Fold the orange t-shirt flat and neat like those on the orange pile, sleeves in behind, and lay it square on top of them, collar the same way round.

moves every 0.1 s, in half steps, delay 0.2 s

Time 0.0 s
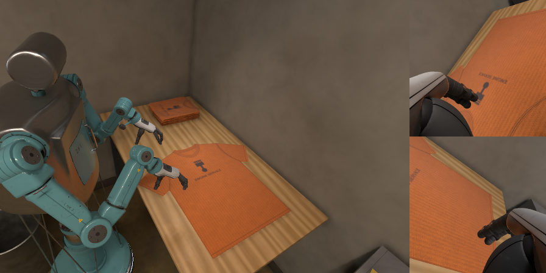C536 R484694414500600500599500517096t515488623i521606624m504606625e430683354 L449690480500600500401500483096t515512623i521394624m504394625e380695496

hold
L503492512500496500500e507496514
L508482532500492500500e520490525
L513474547500488500500e528486530
L516470553500486500500e531470568
L516466557500486500500e529448608
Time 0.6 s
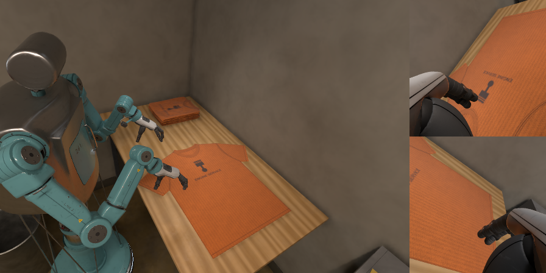C536 R484694414500600500599500517096t515488623i521606624m504606625e430683354 L450688484500600500402500479096t515512623i521394624m504394625e382694499

L516464565500484500500e524438613
L517462567500482500500e518440593
L519460567500482500500e515444573
L519458569500482500500e512448559
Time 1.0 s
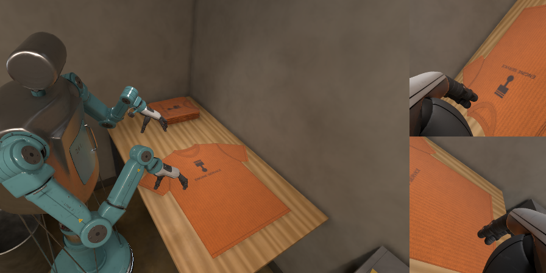C536 R484694414500600500599500517096t515488623i521606624m504606625e430683354 L454681497500600500405500468096t515512623i521394624m504394625e388684517

L519458571500482500500e508446556
L519458571500482500500e504440558
L519458571500482500500e500436556
L519460569500482500500e495436552
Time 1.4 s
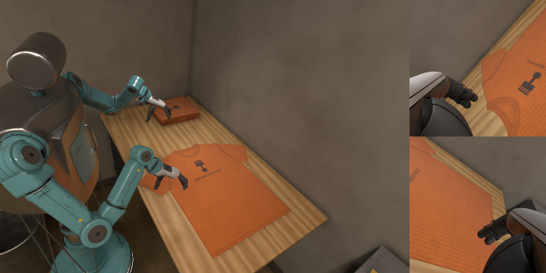C536 R484694414500600500599500517096t515488623i521606624m504606625e430683354 L458672512500600500410500456096t515512623i521394624m504394625e391673531

L519462567500484498500e493436547
L516464563500484498500e491438541
L516464559500484500500e490436537
L514468555500486500500e494444526
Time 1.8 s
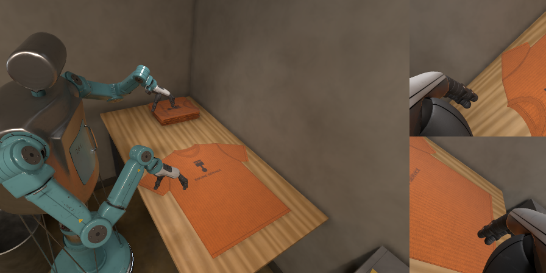C536 R484694414500600500599500517096t515488623i521606624m504606625e430683354 L462663526500600500416500445096t515512623i521394624m504394625e390659542

L513472549500488500500e495456520
L510480533500492498500e497470512
L505490516
hold
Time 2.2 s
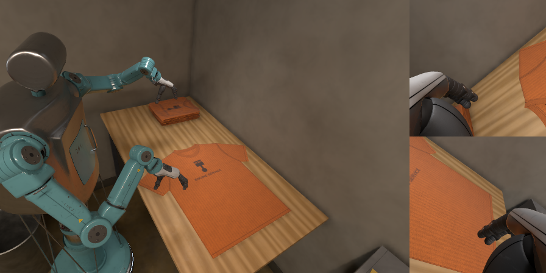C536 R484694414500600500599500517096t515488623i521606624m504606625e430683354 L465657537500600500422499437096t515512623i521394624m504394625e389647548

hold
L498500502500498500500
L491492521500492500500e487482511
L483482539500488500500e475466518
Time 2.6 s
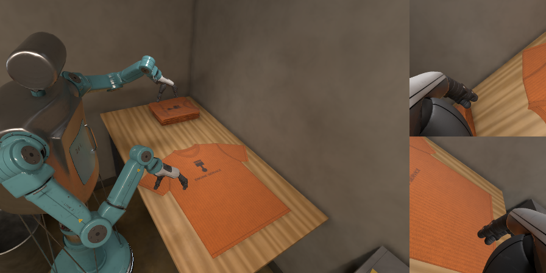C536 R484694414500600500599500517096t515488623i521606624m504606625e430683354 L465656538500600500423500436096t515512623i521394624m504394625e389645549

L476476554502484500500e469466518
L472474562500480500500
L470472566500478500500
L469470570500478500500
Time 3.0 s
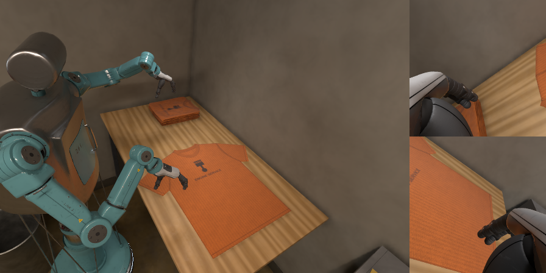C536 R484694414500600500599500517096t515488623i521606624m504606625e430683354 L461653547500600500430500429096t515512623i521394624m504394625e385640552

L467470572500476500500
L467468572502476500500
L467468572502476500500
L469470570502478502500
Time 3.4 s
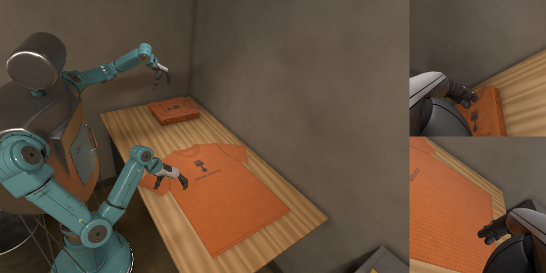C536 R484694414500600500599500517096t515488623i521606624m504606625e430683354 L455646562500600500443500418096t515512623i521394624m504394625e379635554

L470472566500478502500
L472472564500480500500
L474474558502482500500
L477480548502484500500
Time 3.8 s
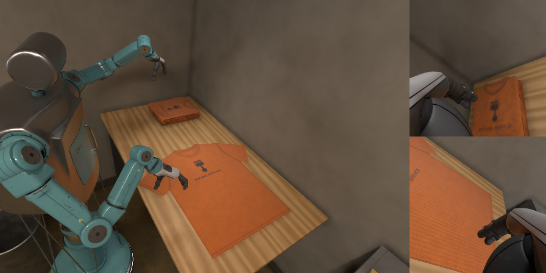C536 R484694414500600500599500517096t515488623i521606624m504606625e430683354 L448640577500600500457500410096t515512623i521394624m504394625e376631555

L486488529
L497496510500496500500
hold
hold
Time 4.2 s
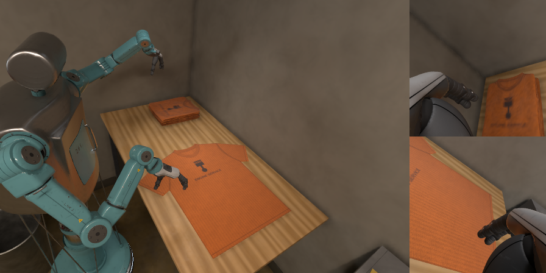C536 R484694414500600500599500517096t515488623i521606624m504606625e430683354 L444636585500600500465500406096t515512623i521394624m504394625e375629556

B500499501
B502493508
B506481521
B510468535
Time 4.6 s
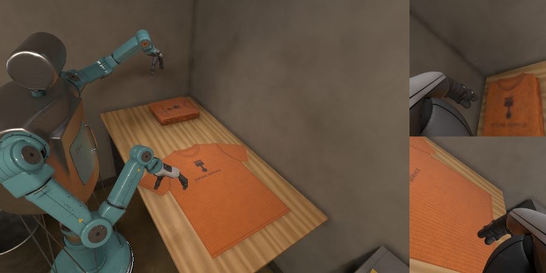C536 R484694414500600500598500517096t515488623i521606624m504606625e430683354 L444636585500600500466500406096t515512623i521394624m504394625e376629555

B514457547
B517449556
B519444562
B519444563
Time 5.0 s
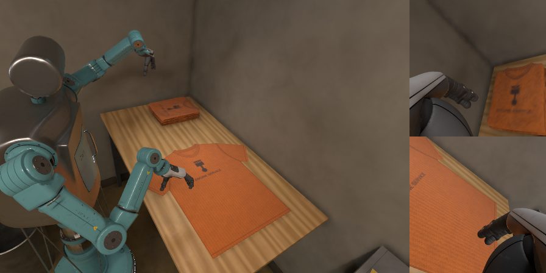C536 R492694413500600500596500529096t515488623i521606624m504606625e443683349 L431636579500600500477500403096t515512623i521394624m504394625e369629544

B518447559
B516452553
L498502502 B513461544
B509473531
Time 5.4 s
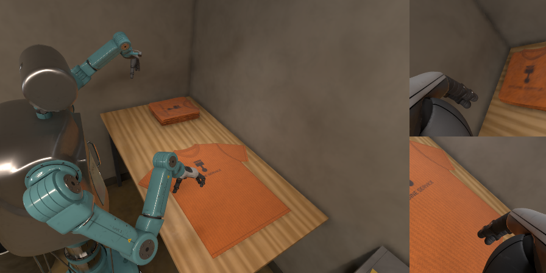C536 R504694415500600500589500546096t515488623i521606624m504606625e468683342 L414636566500600500496500400096t515512623i521394624m504394625e358629520

B504486516
hold
hold
hold
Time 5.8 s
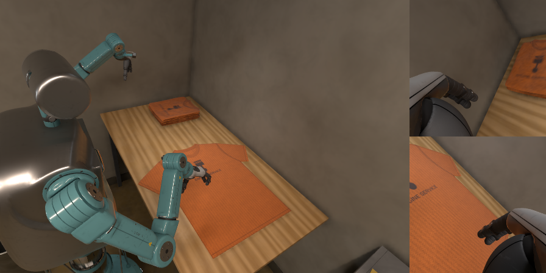C536 R510694416500600500585500553096t515488623i521606624m504606625e482683341 L407636559500600500504500400096t515512623i521394624m504394625e355629506

hold
hold
hold
hold
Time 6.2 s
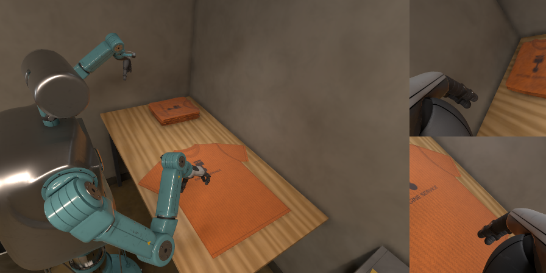C536 R509694417500600500585500553096t515488623i521606624m504606625e481683341 L407636560500600500504500400096t515512623i521394624m504394625e355629507

hold
hold
L482512493
L463526486498500500500
L457530481
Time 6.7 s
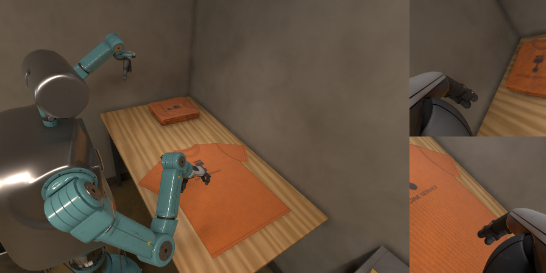C536 R509694416500600500585500553096t515488623i521606624m504606625e481683341 L407637560500600500504500400096t515512623i521394624m504394625e355629507

L458528479e404386450
L458530475e418374439
L446536474496500498500e436400438
L440542474
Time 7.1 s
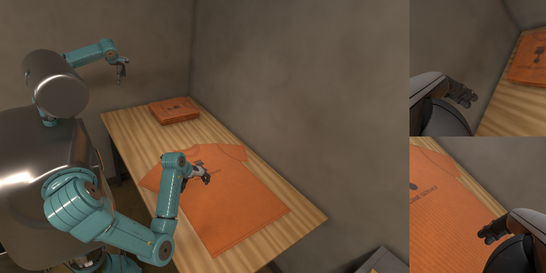C536 R509694417500600500585500553096t515488623i521606624m504606625e481683341 L397643556499600500504500400096t515512623i521394624m504394625e338616500

L436544474496500498500
L436546470496498498500
L436546468496500498500
L436546470496500500500
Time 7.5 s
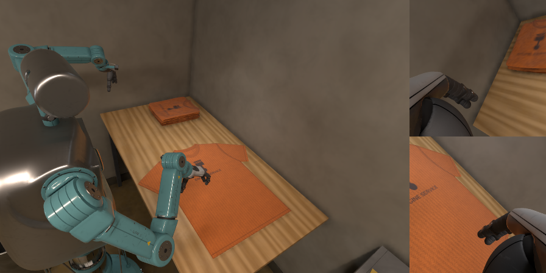C536 R509694417500600500585500553096t515488623i521606624m504606625e481683341 L385652550500600497504497400096t515512623i521394624m504394625e326599487

L436546470496500500500
L438546470
L438544472498500500500
L440544472496500500500
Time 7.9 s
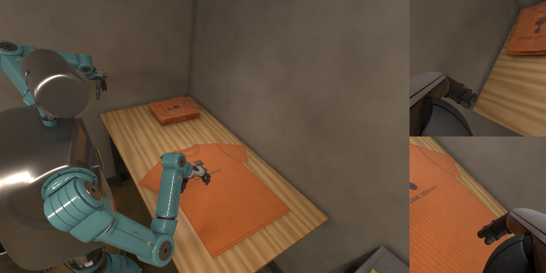C536 R509694417500600500585500553096t515488623i521606624m504606625e481683341 L371662543500600495504495400096t515512623i521394624m504394625e318594477

L442542474
L444540476498500500500
L448536475498500500500
L452534477496500500500
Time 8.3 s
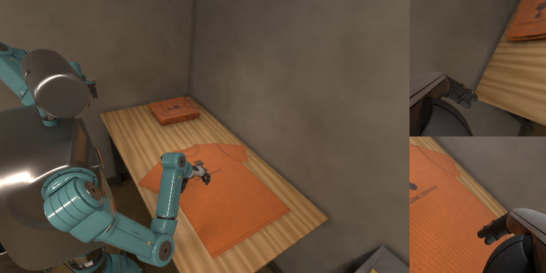C536 R509694417500600500585500553096t515488623i521606624m504606625e481683341 L359671537500600493504493400096t515512623i521394624m504394625e314591468

L457532481
L471522488
L490508495
hold
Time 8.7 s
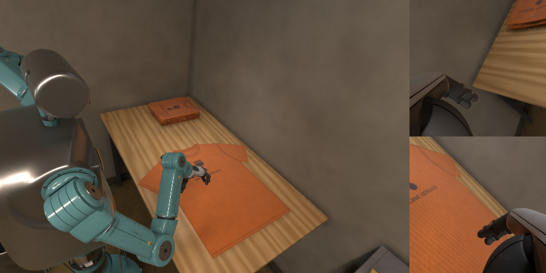C536 R509694416500600500585500553096t515488623i521606624m504606625e481683341 L349678533501600491504491400096t515512623i521394624m504394625e311591463

hold
L500500500
R500506500e496510504 L500506500e502504500
R500518500e489528509 L500518500e510506503
R500534500e485546511 L500532500e518512507
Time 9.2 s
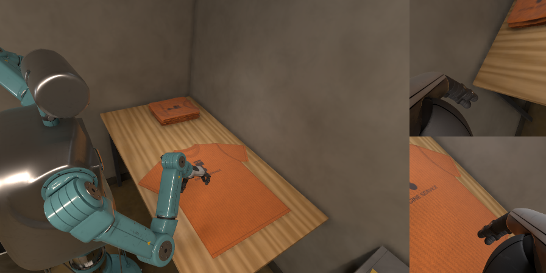C536 R509694417500600500585500553096t515488623i521606624m504606625e481683341 L348679533500600491504491400096t515512623i521394624m504394625e311591462

R500546502e485554509 L500544502e521520509
R500556500e482558507 L502554502e519530513
R500550500e486556507 L500550500e517530509
R500546500e491552509 L500546498e516530505
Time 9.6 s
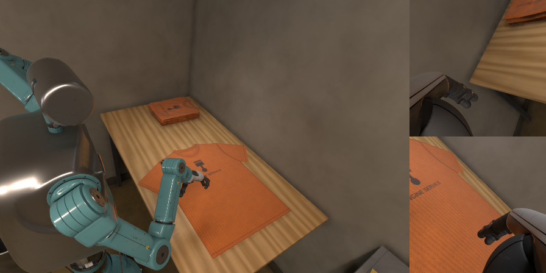C536 R509703417500600500585500553096t515488623i521606624m504606625e478692342 L349687533500600491504491400096t515512623i521394624m504394625e314594464

R502542500e493550511 L500540500e514530503
R500542500e493550511 L500542500e514532503
R500540500e495550510 L500542500e516530503
R500542500e493552511 L500542498e516530503
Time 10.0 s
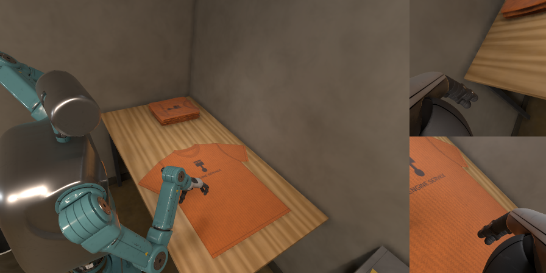C536 R509713417500600500585500553096t515488623i521606624m504606625e476703344 L349697533500600491504491400096t515512623i521394624m504394625e317600465

R500538500e491550515 L500538500e518528501
R500528500e493548520 L498530500e522520499
Re491532519 L498516500e518508499
R500502500
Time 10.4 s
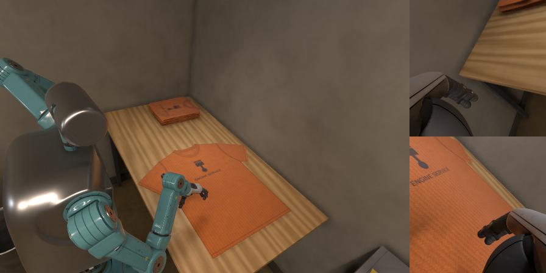C536 R509721417500600500585500553096t515488623i521606624m504606625e474714346 L349705533500600491504491400096t515512623i521394624m504394625e321607465

hold
hold
hold
R508504495t500501500i500499500m500499500 L524500504500504500500t500499500i500501500m500501500
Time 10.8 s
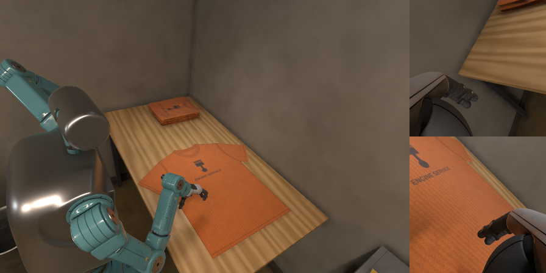C536 R509721416500600500585500553096t515488623i521606624m504606625e473718349 L348706533500600491504491400096t515512623i521394624m504394625e323607465

R515504489t500506501i500494501m500493500e515496483 L549500507502510500500t500494501i500506501m500507500
R521506487t500511501i500489501m500488500e524494474 L561502508502514500500t500489501i500511501m500512500
R523504486t500515501i500486501m500488500e524492474 L565504506502514500500t500485501i500514501m500512500
R523504484t500513500i500488500m500488500e526490470 L569504505502514500500t500487500i500512500m500512500
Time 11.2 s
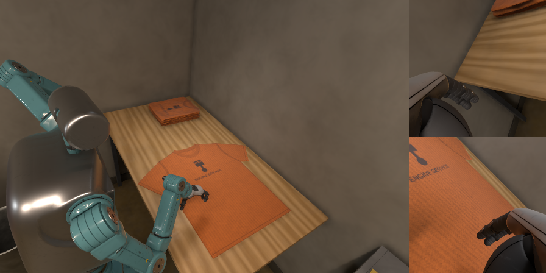C536 R510722415500600500585500553096t515490624i521603625m504604625e474718347 L353706533500600492500492400096t515510624i521397625m504396625e323609467

R525506482t500508500i500494500m500493500e530488468 L571504505502516500500t500495500i500502500m500502500
R527508482t500510500i500494500m500495500e524492470 L575506505502516498500t500490500i500506500m500505500
R527506482t500503500i500499500 L578508503504518498500t500496500i500502500m500502500
R527506482t500504500i500498500 L580508503504518500500i500504500m500505500
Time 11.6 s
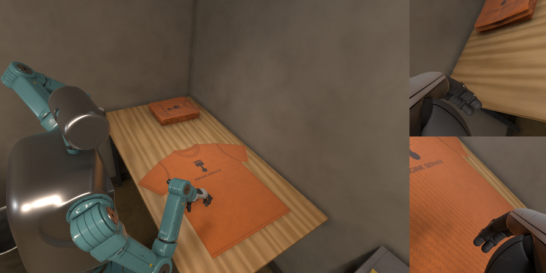C536 R516723412500600500585500553067t515506624i521588626m504589625e480716341 L369707535499600493488493401070t515495624i521410626m504409625e324613473

R529506480t501515499i500491500m500494500 L580510501502518500500t500497500m500501500
R531506480t500499500i500498500m500498500 L582512499502518498500t500485499i500510500m500505500
R531508480m500498500 L584512496504520498500t500501500i500501500m500502500
R529508480 L586512496504520500500i500499500m500502500
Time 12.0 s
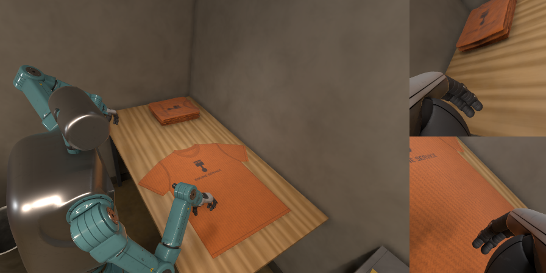C536 R522724408500600500585500553051t516517624i521581626m504585625e482715336 L386709535499600495475495403060t515489624i521415626m504413625e327619482

R531508478 L586512496504520500500
R531506480 L586514494502520498500
R533506480 L586514492502520498500t500501500
R533508478 L584514492504520500500
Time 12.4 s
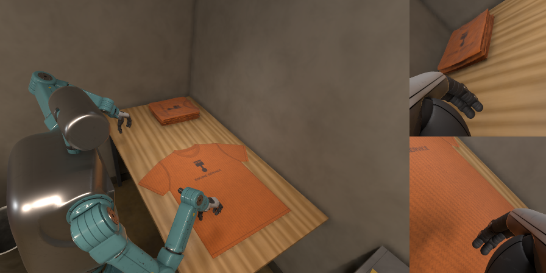C536 R529726403500600500585500553060t515510624i521584626m504584625e484714332 L405712534499600498461498408059t515490624i521416626m504415625e332629492

R531508478 L584516492504520500500
R531508478 L584518490502520498500
R531506480 L581518489500522498500
R531506480 L581518485500522500500
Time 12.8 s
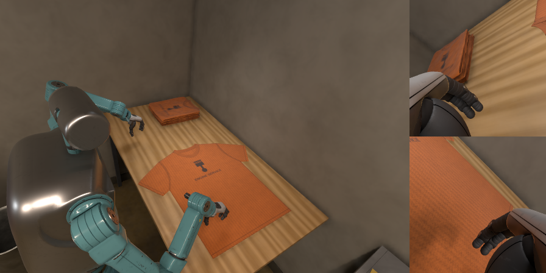C536 R535728399500600500585500553060t515509624i521584626m504584625e485713329 L423715533499600500448499415060t515491624i521416626m504415625e339642501

R531506480 L579520481500520500500
R531506480 L577524479500520500500
R529506480 L575524479500520498500
R527506482 L575524477502518498500
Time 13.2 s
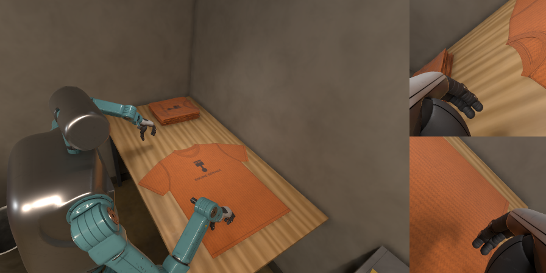C536 R542729394500600500585500553060t515509624i521584626m504584625e487711326 L440719529499600499435499424060t515491624i521416626m504415625e350657506

R527506482 L571526475502518500500e559544506
R527506482 L566526474500518500500
R525506482 L564524474500518500500
R523506484 L560524474500516498500
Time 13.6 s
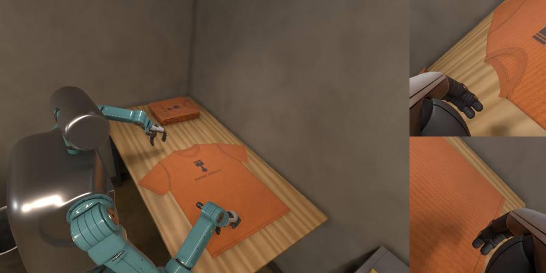C536 R548730390500600500585500553060t515509624i521584626m504584625e488710323 L455724524499600500425499433060t515491624i521416626m504415625e362669508

R523504484 L556524474500514498500
R521504487 L553522476500514500500
R519504487 L547518479500512500500
L527512486500508500500
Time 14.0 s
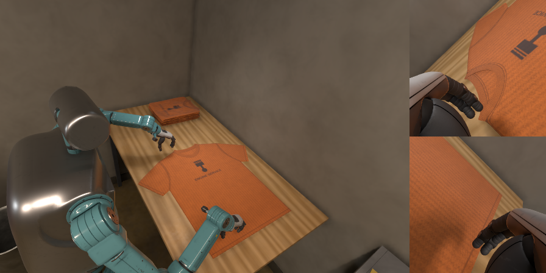C536 R553731387500600500585500553060t515509624i521584626m504584625e489709322 L468730518500600499418499443060t515491624i521416626m504415625e373677508

R504500498
L500500500
R500500500
R500504500 L500504500
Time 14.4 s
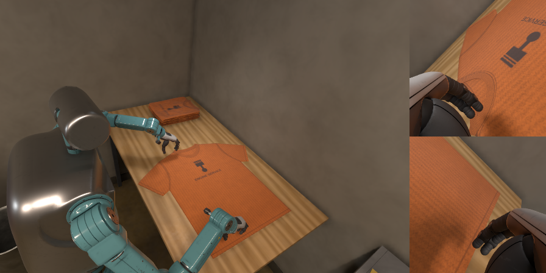C536 R555732386500600500585500553060t515509624i521584626m504584625e490708321 L473732516499600500415499447060t515491624i521416626m504415625e379680507

R500518502 L500518500500500498500
R500534504 L502534502
R500542506 L502544502
R500542504 L502542502502500500500
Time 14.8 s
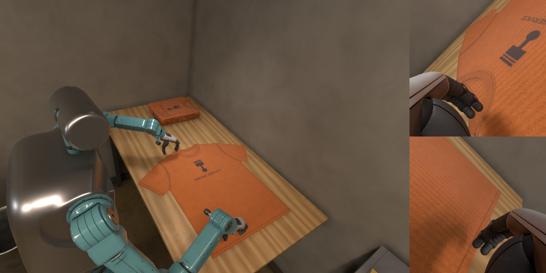C536 R555734386500600500585500553060t515509624i521584626m504584625e489708321 L473734516500600499415500447060t515491624i521416626m504415625e379680507

R500526502 L500526502
hold
hold
hold
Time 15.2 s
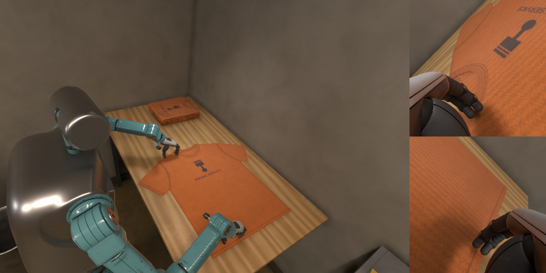C536 R555741387500600500585500553060t515509624i521584626m504584625e487710322 L473741517500600500415500447060t515491624i521416626m504415625e380683505

R498502500 L500502500
R500504500 L500504500
R500506500 L500506500
R500506502 L500506500
R500508500 L500508500
R500508500 L500508500
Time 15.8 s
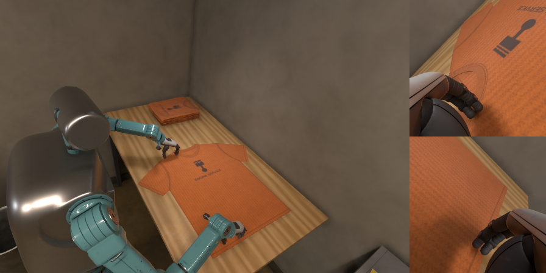C536 R555742387500600500585500553060t515509624i521584626m504584625e487710322 L473742517500600500415500447060t515491624i521416626m504415625e380684505

R500508500 L500508500
R500508500 L500506500
R500506498 L500506500
R500506500 L500508500
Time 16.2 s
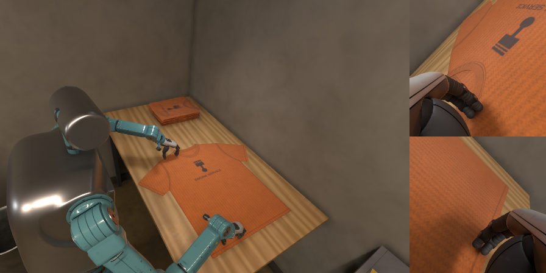C536 R555743387500600500585500553060t515509624i521584626m504584625e487711322 L473743517500600500415500447060t515491624i521416626m504415625e380684504

R500506500 L500508500
R500508500 L500508500
R500508500 L500506500
R500506500 L500506500
